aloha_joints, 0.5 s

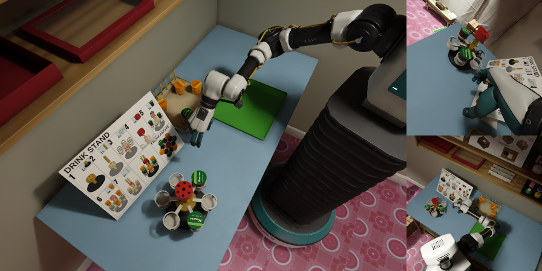R joints -8 56 108 53 -55 0, 426 -435 962, 0 -4 -100, 97 25 -1, 72, tips 15 3 124, 24 90 126, 6 91 125, -10 40 66, -22 39 59. Torso joints 459. Base. Camera 773 -82 1745, -38 -38 -84, -71 70 0
[-0.145, 0.983, 1.882, 0.922, -0.966, 0.000, 0.75, 0.015, 0.003, 0.124, 0.024, 0.090, 0.126, 0.006, 0.091, 0.125, -0.010, 0.040, 0.066, -0.022, 0.039, 0.059, 0.459, 0.000, 0.000, 0.000]

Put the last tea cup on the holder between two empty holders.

[-0.310, 1.250, 1.554, 1.566, -0.667, -0.548, 0.75, 0.015, 0.003, 0.125, 0.024, 0.091, 0.126, 0.006, 0.091, 0.125, -0.010, 0.040, 0.066, -0.021, 0.040, 0.059, 0.459, 0.000, 0.000, 0.000]
